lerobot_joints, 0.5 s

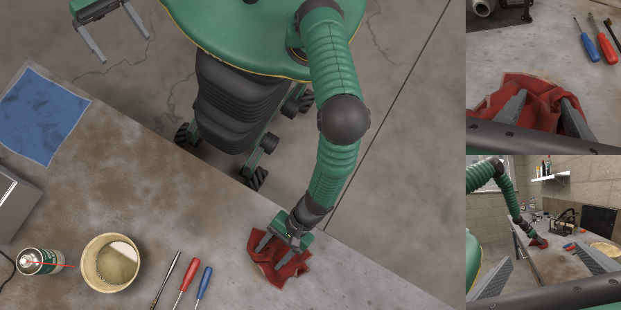R joints 66 21 17 141 58 82 8, 333 -169 1214, 37 90 -21, 92 -33 19, 110. L joints 34 57 0 109 123 31 18, 551 393 922, 64 -9 -76, -14 -99 0, 59. Torso joints 774. Camera 623 324 2240, -19 -13 -97, -53 85 0
{"right_j1.pos": 65.8, "right_j2.pos": 21.0, "right_j3.pos": 16.6, "right_j4.pos": 141.5, "right_j5.pos": 57.6, "right_j6.pos": 82.0, "right_j7.pos": 7.6, "right_grip.pos": 100, "left_j1.pos": 34.1, "left_j2.pos": 56.9, "left_j3.pos": 0.0, "left_j4.pos": 109.2, "left_j5.pos": 123.4, "left_j6.pos": 31.2, "left_j7.pos": 17.9, "left_grip.pos": 53, "t1.pos": 774.1}

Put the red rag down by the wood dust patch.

{"right_j1.pos": 65.9, "right_j2.pos": 21.0, "right_j3.pos": 16.6, "right_j4.pos": 141.5, "right_j5.pos": 57.5, "right_j6.pos": 82.0, "right_j7.pos": 7.5, "right_grip.pos": 100, "left_j1.pos": 35.2, "left_j2.pos": 51.7, "left_j3.pos": 1.1, "left_j4.pos": 111.7, "left_j5.pos": 119.6, "left_j6.pos": 29.2, "left_j7.pos": 21.6, "left_grip.pos": 60, "t1.pos": 774.2}
